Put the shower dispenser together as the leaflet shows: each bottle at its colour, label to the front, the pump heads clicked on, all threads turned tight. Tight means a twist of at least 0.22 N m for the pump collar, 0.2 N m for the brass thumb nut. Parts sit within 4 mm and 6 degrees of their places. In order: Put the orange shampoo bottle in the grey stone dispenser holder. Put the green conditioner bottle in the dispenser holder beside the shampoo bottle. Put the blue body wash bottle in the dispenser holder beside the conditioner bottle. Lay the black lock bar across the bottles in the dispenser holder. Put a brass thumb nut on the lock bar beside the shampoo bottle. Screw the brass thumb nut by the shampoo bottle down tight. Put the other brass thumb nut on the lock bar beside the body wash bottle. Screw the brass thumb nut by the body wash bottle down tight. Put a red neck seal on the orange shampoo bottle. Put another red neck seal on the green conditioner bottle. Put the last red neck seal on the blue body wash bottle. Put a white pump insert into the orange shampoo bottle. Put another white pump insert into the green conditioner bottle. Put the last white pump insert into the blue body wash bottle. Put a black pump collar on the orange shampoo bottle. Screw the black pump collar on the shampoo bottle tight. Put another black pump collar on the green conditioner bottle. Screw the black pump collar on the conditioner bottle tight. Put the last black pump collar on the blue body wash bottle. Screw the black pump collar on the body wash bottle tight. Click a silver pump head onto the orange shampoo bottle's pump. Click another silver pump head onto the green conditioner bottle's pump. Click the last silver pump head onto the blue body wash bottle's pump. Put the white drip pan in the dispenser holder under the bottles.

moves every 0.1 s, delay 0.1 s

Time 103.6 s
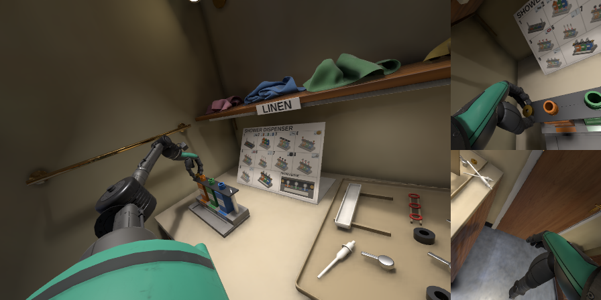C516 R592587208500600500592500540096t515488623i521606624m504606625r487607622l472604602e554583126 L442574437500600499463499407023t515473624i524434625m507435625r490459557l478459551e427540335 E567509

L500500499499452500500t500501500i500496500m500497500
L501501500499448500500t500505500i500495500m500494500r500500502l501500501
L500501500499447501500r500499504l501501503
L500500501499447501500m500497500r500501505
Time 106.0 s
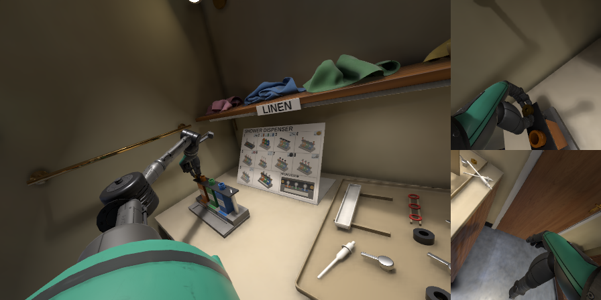C516 R592587208500600500592500540096t515488623i521606624m504606625r487607622l472604602e554583127 L443574438499600500549500413019t515470624i524437625m507436625r490459557l478459552e429537336 E567509

L500500499500552498500
L500500500501552499500i498508497r500499499
L499499500502551499500
L499498501502550499500t501487496
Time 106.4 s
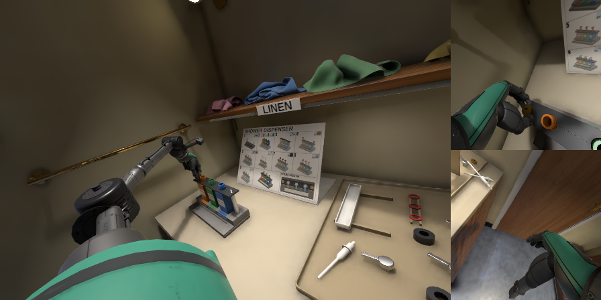C516 R592587208500600500592500540096t515488623i521606624m504606625r487607622l472604602e554583127 L443575437499600499481499402019t515470624i524437625m507435625r490458556l478458551e424538333 E567509

L499498501501539499500t500494498i500504499m500503499
L500497501501524499500t499500500i501500500m500499500
L500497500501500499500t499500500i500499500
L500498499500475500500t499500500i500498500m500497500e479498486
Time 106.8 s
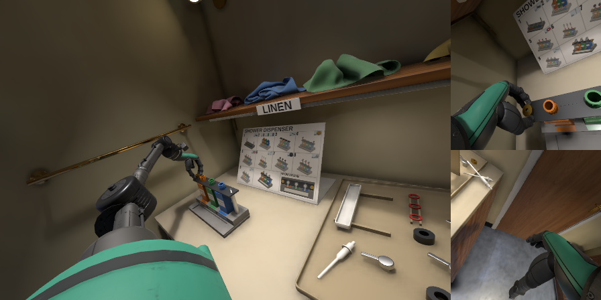C516 R592587208500600500592500540096t515488623i521606624m504606625r487607622l472604602e554583126 L442574437500600499449499414022t515473624i524436625m507435625r490458556l478458551e429540336 E567509

L500499499499458500500t500500499i500497500m500497500
L501500499499451500500t500502500i500497500m500496500
L501501500499448500500t500505500i500494500m500495500r500500503l500501501
L501501500500446500500i499495500m500497500r500501504l501502505
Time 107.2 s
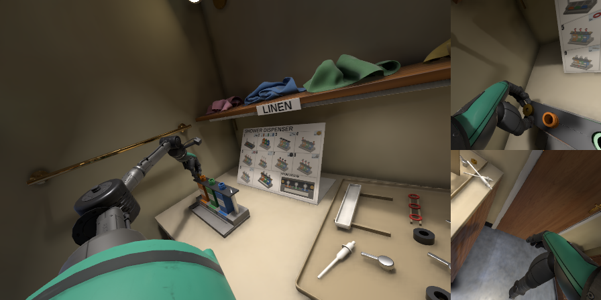C516 R592587208500600500592500540096t515488623i521606624m504606625r487607622l472604602e554583127 L442574437500600499510499401028t514474624i524432625m507430625r490458557l478458551e424536332 E567509

L500500501500446500500r500502507l500502504
L500500501499446500500r500500504l501501506
L500501501499450500500t501495500i500504500m500503500r500501506l500501505
L500502500499459500500t501496500m500504500
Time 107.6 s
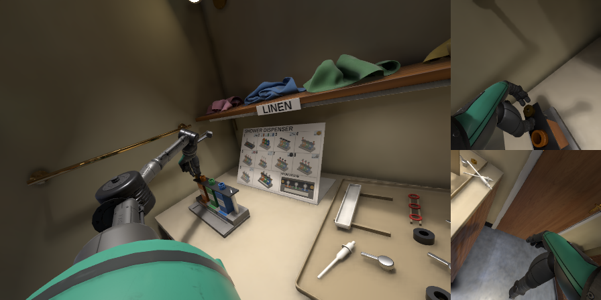C516 R592587208500600500592500540096t515488623i521606624m504606625r487607622l472604602e554583127 L443573438501600501574500433032t514476624i523429625m507429625r490459564l479461558e436539340 E567509

L499502500499466500500t501496500i500504500
L499502500499470500500t500502500i500504500m500504500
L501504499498478500500i500504500m500504501
L503504498498491501500i500504500m500504501
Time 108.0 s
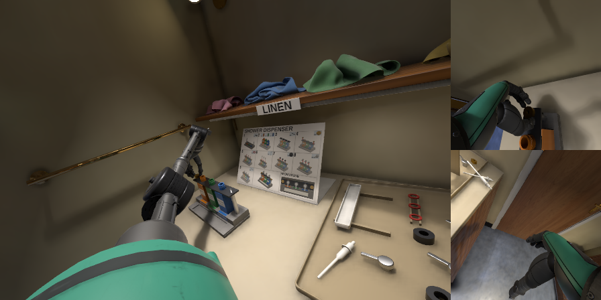C516 R592587208500600500592500540096t515488623i521606624m504606625r487607622l472604602e554583127 L442574438501600501595499468026t515476624i524435625m507435625r490460566l478461559e457543346 E567509

L502503498499500501500t501497500i500501500m499500500
Lt501491498i500502499m500502498r500500498l501500499
Lt501485497i499505498m500505497r500500497l501500497
Lt501486497i499506499m500506498r500500497
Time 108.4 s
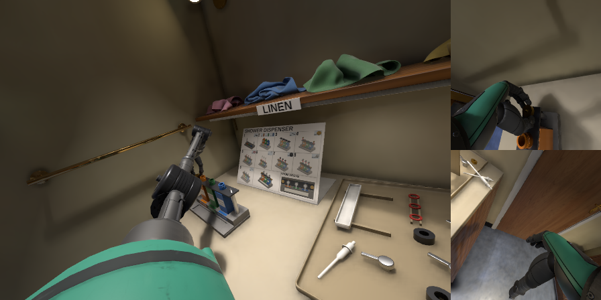C516 R592587208500600500592500540096t515488623i521606624m504606625r487607622l472604602e554583127 L443575438500600500595500468019t515471624i523437625m506436624r490460564l479461558e457543346 E567509

Lr500500497l501499497
L499500500500502500500t501487497i499507498m499507498r500500497l501499497
L499500500500513500500t501487496i499508497m499508497r500500497
L499500500500524500500t501486496m500508497r500500497l500500498
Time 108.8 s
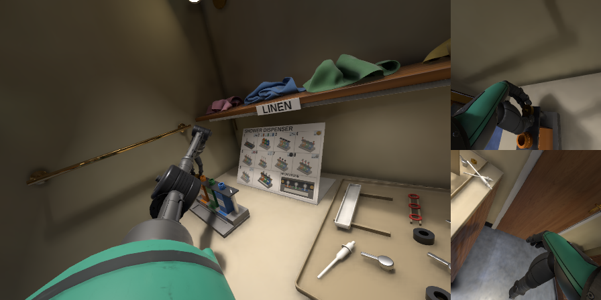C516 R592587208500600500592500540096t515488623i521606624m504606625r487607622l472604602e554583127 L442574438500600500593500462018t515471624i523438625m506437624r490460561l479460554e452544345 E567509

L500500499500531500500t501484496i499508498r500499497l500500498e444484484
L500499499500538499500i499507498l500500498
L500500498500546498500t500484495r500499498l500499498
L501500498500550499500e460485476
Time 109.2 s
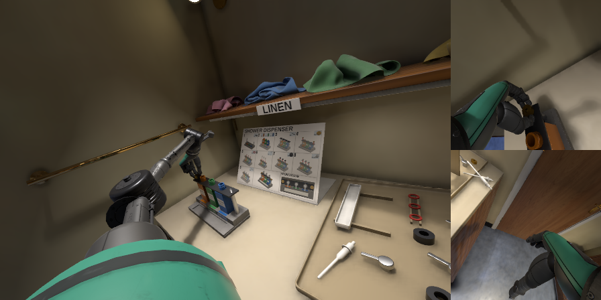C516 R592587208500600500592500540096t515488623i521606624m504606625r487607622l472604602e554583127 L443574438499600500562500422018t516471624i524438625m506437625r490459558l479460552e432536337 E567509

L501500499500551499500
L500500499501552499500t499486496i499509497m499509497r499499499l500499499
L500499499501552499500
L500499500501551499500
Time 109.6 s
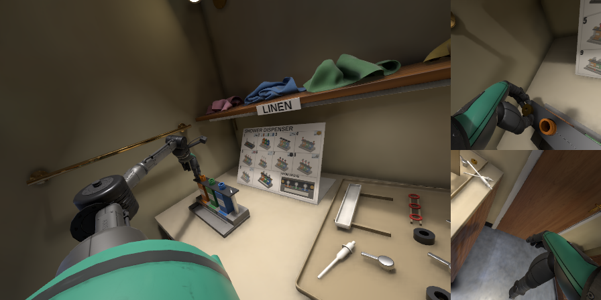C516 R592587208500600500592500540096t515488623i521606624m504606625r487607622l472604602e554583127 L443575437499600499496499400018t516469624i524437625m506436625r490458557l478458551e423536332 E567509

L500498501501549499500t500488497i498508498m500509497r500499499
L500497500502538499500t500494499i499503500m500504499
L500496500501522499500t500499500i500499500m500499500r500501500
L500496500500496499500t500500499i501498500m500498500r500501501
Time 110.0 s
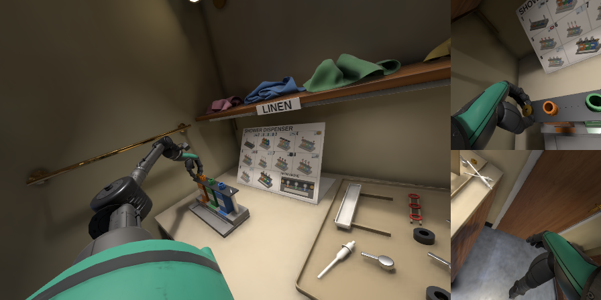C516 R592587208500600500592500540096t515488623i521606624m504606625r487607622l472604602e554583126 L442574437500600499447499415020t516472625i524437626m506436625r490458556l478458551e430540336 E567509

L500497499499472500500t500500499i500498499m500497499
L499499498499457500500t500500499i500497500m500497500
L501501499499452500500t500503500i500495500m500496500e487489489
L501502500500449500500t499505500i500493500m500495500r500501504l501502502
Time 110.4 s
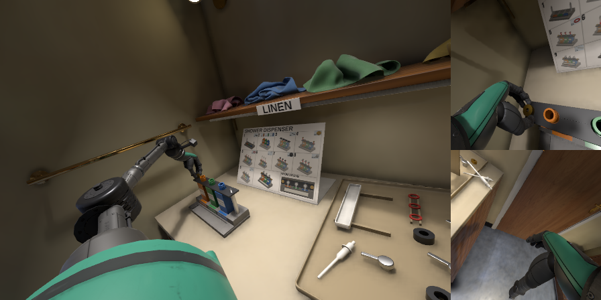C516 R592587208500600500592500540096t515488623i521606624m504606625r487607622l472604602e554583127 L443574437501600499502499400027t516474624i524432625m506432625r490459557l478458551e424536332 E567509

L500501501500448501500l501502505
L500500501499447501500i499497500m501498500r500499505l500501504
L500500501499446500500r500500505l500501503
L500501500499450500500t500496501i500504501m500504501r500500505l500501505
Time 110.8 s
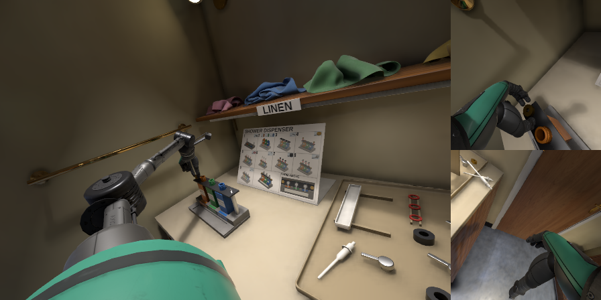C516 R592587208500600500592500540096t515488623i521606624m504606625r487607622l472604602e554583127 L443574438501600500561500421033t515477624i524428625m506429625r490459563l478460555e432536337 E567509

L499502500499461501500t500497500i500509500m500504500
L499502499499470501500t500496500i500505500m500505500
L499502499499475500500t500496500i500506500m500505500
L500502499499476500500t500501500i500503500m500505500
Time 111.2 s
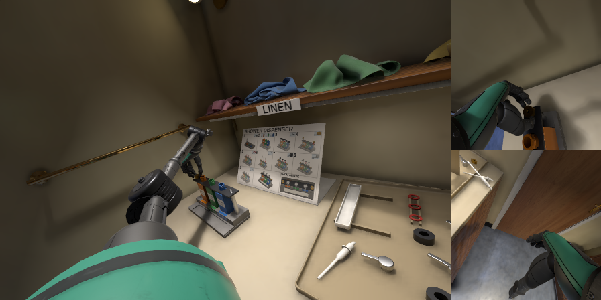C516 R592587208500600500592500540096t515488623i521606624m504606625r487607622l472604602e554583127 L442574438501600501591500457025t515474624i524435625m506434625r490459566l478461560e449544344 E567509

L501503499498485500500t500497499i500502499m500500499
L503504499498496501500t501491498i499503499m500501499r500500498l501499498
L501503499499502501500t501483496i499508498m500507497r500500497
Lt501486497l501499497
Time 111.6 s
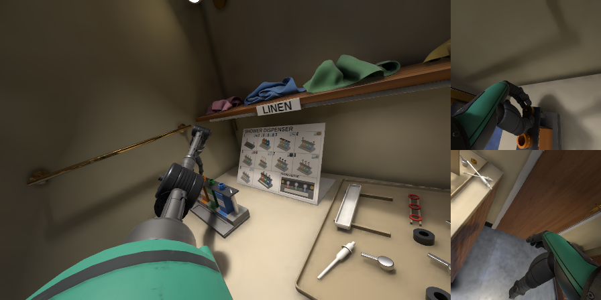C516 R592587208500600500592500540096t515488623i521606624m504606625r487607622l472604602e554583127 L443574438500600500595500468019t515471624i524437625m506436625r490459564l479461558e458543346 E567509

Lt501486496i499509497r500500497
Lt501485496m499507498r500500497l500500498
Lr500500497l500500498
L500501500500504499500r500500497l500500498
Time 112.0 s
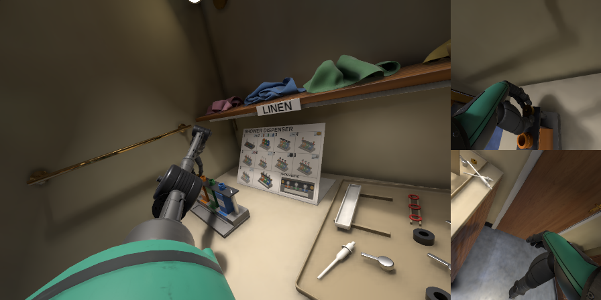C516 R592587208500600500592500540096t515488623i521606624m504606625r487607622l472604602e554583127 L443574438500600500595500468018t515471624i524438625m506437625r490459561l479460555e457543346 E567509

L499501500500513500500
L499501499500522500500r500499497l500499498
L500501499500527500500e449483486
L501500499499533499500
